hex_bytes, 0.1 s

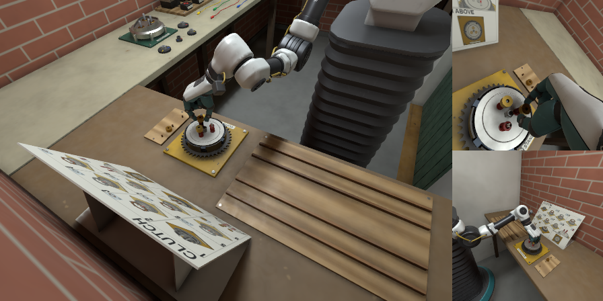R -104 469 533, 0 100 0, -99 0 16, 10, tips 16 30 124, 15 65 125, 7 45 62, -10 42 56, -22 42 51. Base. Camera 558, -4 76 65, 100 6 0

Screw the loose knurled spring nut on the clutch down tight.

8008008008027FA58EE4C800800800800800800800800800800800800800800800800800800
